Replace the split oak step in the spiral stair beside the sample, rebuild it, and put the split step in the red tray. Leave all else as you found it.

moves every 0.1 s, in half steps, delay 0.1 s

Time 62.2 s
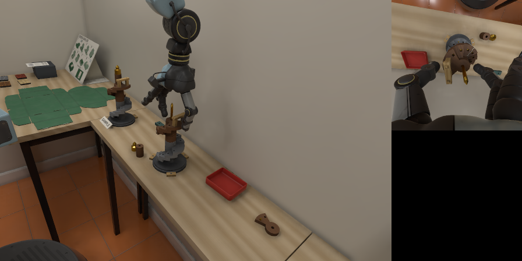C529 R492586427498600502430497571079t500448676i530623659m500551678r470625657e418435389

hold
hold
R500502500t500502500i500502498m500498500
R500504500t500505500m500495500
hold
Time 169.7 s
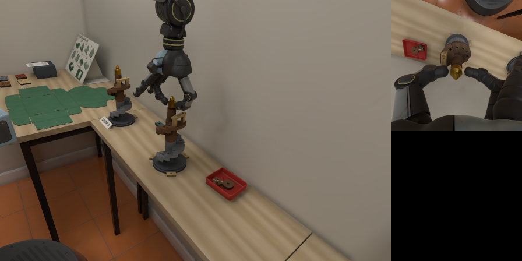C529 R489576430500600500414500551033t500470657i530625657m500527660r470622659e412431387

R499500498500412500500t500505500m500495500
R500500500500424500500m500495500
R500500500500456500500t500504501m500495500r500503497
Rt500498500m500495500
Rm500495500
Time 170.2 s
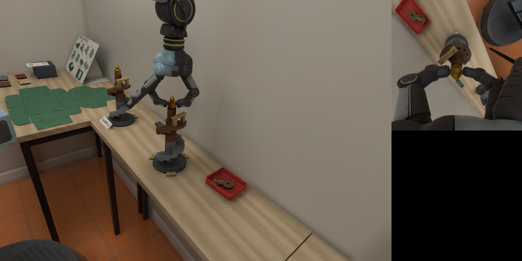C529 R489576429500600500400500491024t500474658i530625657m500521660r470621660e414432381

Rt500500499m500498499r500503497
R500500500500506500500t500504498i500497502m500496497r500501499
R500498500500518500500t500505498i500492507m500494496r500496503
R500498500500536500500t500503499m500497498r500493505
R501498502500562500500t500504499i500492506m500495498r500494505
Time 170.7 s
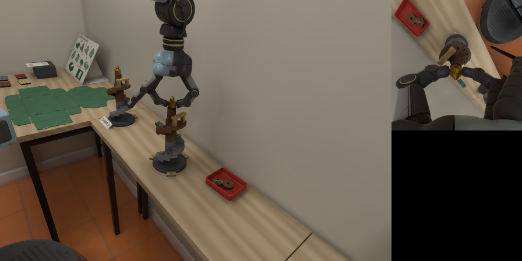C529 R489576429500600500400500500022t500474657i530621661m500519660r470617664e414432382

R501498502502582499500i500492506m500494498r500497502
R500498500502590499500t500505499i500492506m500493497r500499501
R500498500500592500500i500492505m500491496
R500500500500592500500t500505498i500492505r500499500
R500500500500590500500i500496503m500490495
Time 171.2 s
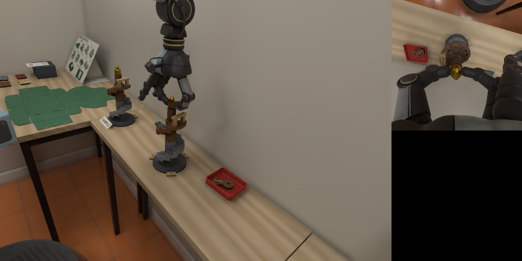C529 R489576430500600500430500571021t500475658i530608670m500520660r470609670e411431388

R500500500500590500500t500506497i500494503m500489495
R502500499500590500500i500496502r500495503
R502498499500592500500t500506498i500501499r500493504
R501500497500592500500
R501500497499590498500
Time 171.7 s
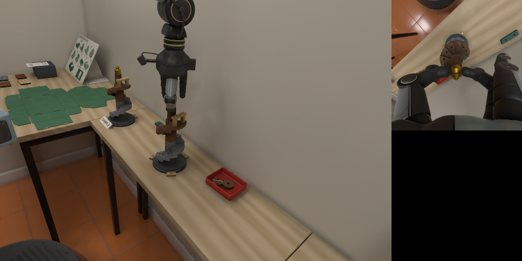C529 R489576430500600500508500600020t500476657i530600675m500520660r470603673e409431394

R501500497499590498500t500505498r500497501
R499500498500590500500
R501500497500590500500r500497501
R501500497500592500500r500496502
R499500498500592500500
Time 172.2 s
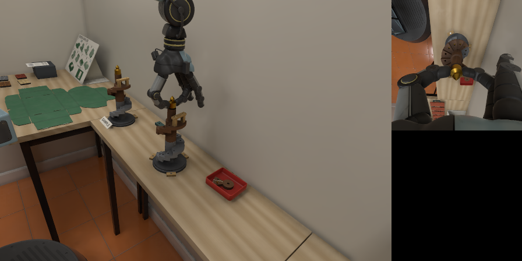C529 R490576430500600499581500559020t500476657i530603673m500520660r470598675e407431401

R498500496500590500500
R498500496500590500500
R498500496500590500500
R498500496500590500500
R496500497500590500500
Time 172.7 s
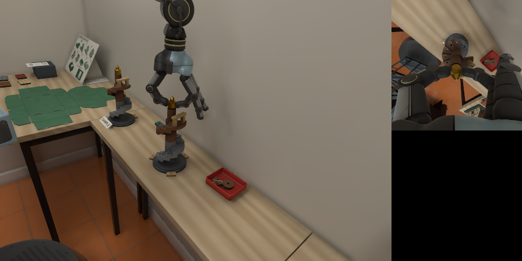C529 R490576430500600500597500478020t500476658i530603673m500520660r470595676e404431408

R496500497500592500500
R496500497500592500500
R496500497500592500500
R496500497500594500500
R496500497500594500500
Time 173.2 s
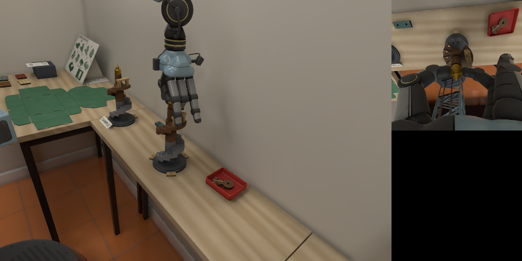C529 R490576429500600500546500411020t500476658i530603673m500520660r470595676e402433415

R495500498500594500500
R496500500500596500500
R496500500498596501500
R496500500498586501500
R496502502500574500500i500506496m500490495
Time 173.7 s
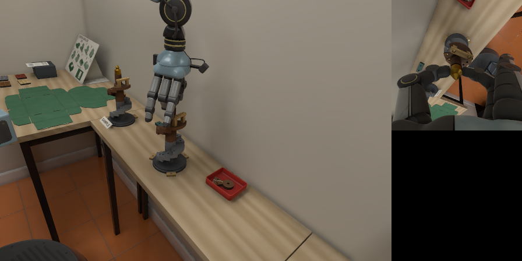C529 R490576429500600500459500409020t500476658i530603673m500519660r470595676e399435424

R496502502500552500500t500503499i500502499m500495498
R496500502498530501500t500499500i500501500m500499500
R496500502498506501500m500501500
R498502501500486500500t500499500
R500502500500458500500t500499500i500499501m500501500
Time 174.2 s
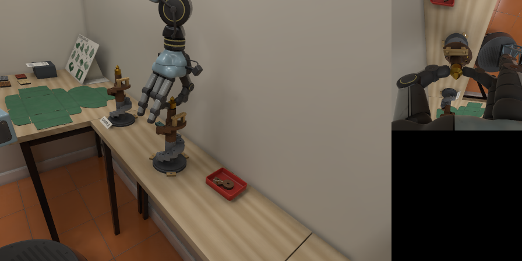C529 R490576429500600500433500426023t500474658i530603673m500521661r470595676e397437430

R500500500500428500500t500498500i500501499m500502500r500504498
R500500500500410500500t500495500i500505497m500507500r500507497
R499498498500404500500i500513491m500507499r500517491
R500500500500404500500t500498500i500516488m500505499r500520488
R500500500502404499500m500501499r500518488
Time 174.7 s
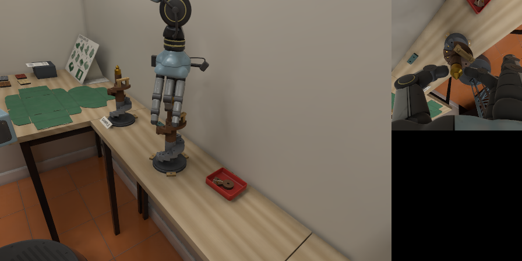C529 R490576429500600499500499400033t500470658i530611668m500527660r470607671e399435422

R500500500502406499500i500509493m500499500r500511491
R500498500500408500500i500508493r500508493
R500498500500408500500i500509493r500506495
R500500500501410502500i500505496
R500500500501410502500i500505496
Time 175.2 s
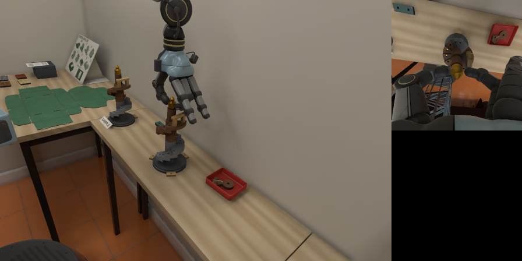C529 R490576430500600500577500437033t500471658i530619662m500527660r470624658e402432413

R500500500500410500500i500504496
R500500500500410500500
R500500500500410500500i500503497
R500500500500410500500i500503497
R498498501500410500500
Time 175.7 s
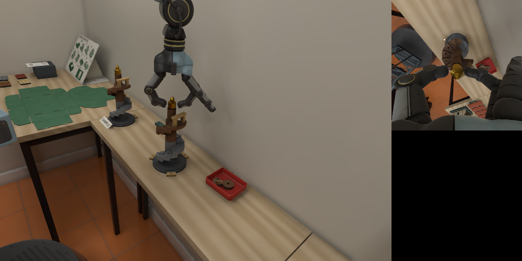C529 R490577430500600500599500517033t500471658i530621660m500527660r470625657e405431406

R498498501500410500500
R500500500500410500500
R500500500500410500500i500503497
R500500500501410502500
R500500500499410503500
